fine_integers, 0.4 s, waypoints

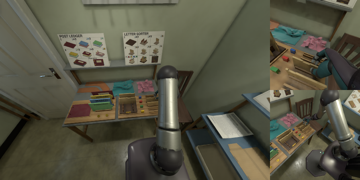R 570 -122 115, 3 40 -91, 100 1 4, 16, tips 15 31 125, 24 62 126, 6 63 126, -10 40 66, -21 39 59. Base. Camera 21 146 867, 66 -6 -75, -9 -100 0
56975,-12215,11538,-19846,-20288,-4596,1575,1464,3143,12456,2364,6184,12591,611,6252,12552,-1020,4011,6599,-2116,3869,5921,0,0,0

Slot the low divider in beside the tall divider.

57013,-12214,10756,-19796,-20202,-4612,1640,1462,3157,12456,2365,6178,12592,609,6288,12566,-937,3944,6549,-2085,3864,5917,42,-25,3
